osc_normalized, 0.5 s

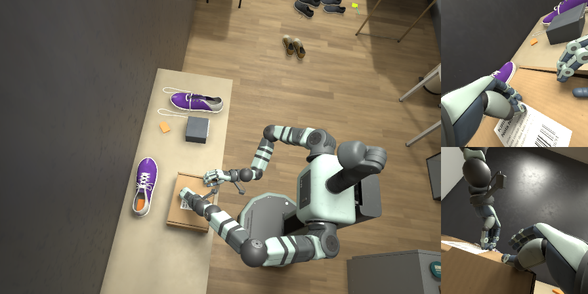R 533 -18 1012, 78 51 -35, 51 -20 84, 20, tips 13 23 104, 18 55 105, 4 56 105, -10 56 102. L 608 42 1005, -5 -20 -98, -89 44 -4, 8, tips 13 -29 105, 17 -50 105, 3 -48 104, -11 -49 101. Base. Camera 539 381 2364, -3 -40 -91, -99 -13 9

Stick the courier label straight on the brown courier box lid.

[-0.091, -0.077, 0.300, 0.000, 0.000, 0.000, -0.27, 0.008, -0.069, -0.003, 0.000, 0.070, 0.000, 0.000, 0.062, 0.000, 0.000, 0.062, 0.000, -0.060, 0.139, 0.347, 0.000, 0.000, 0.000, -0.08, -0.001, 0.106, 0.000, 0.000, -0.105, -0.004, 0.000, -0.091, -0.009, 0.004, -0.089, -0.006, 0.000, 0.000, 0.000]
